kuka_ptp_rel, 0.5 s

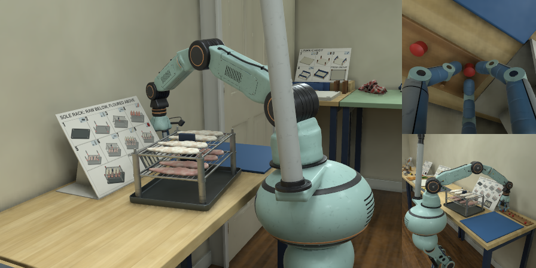R joints 20 55 60 3 59 -109, 599 -226 29, -1 1 -100, 4 100 1, 25, tips 0 -21 146, 17 10 146, -18 10 146. Torso joints 286. Base. Camera -391 1195 495, 48 -85 -23, -88 -48 -4

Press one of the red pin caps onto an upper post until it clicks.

PTP_REL {A1 -0.01, A2 0.34, A3 -0.20, A4 0.00, A5 -0.13, A6 0.01}
GRIP(16.9)
SET_thumb({thumb_x 0.0, thumb_y 3.7, thumb_z 0.8})
SET_index({index_x -2.3, index_y -1.3, index_z 0.7})
SET_middle({middle_x 1.8, middle_y -1.6, middle_z 0.8})
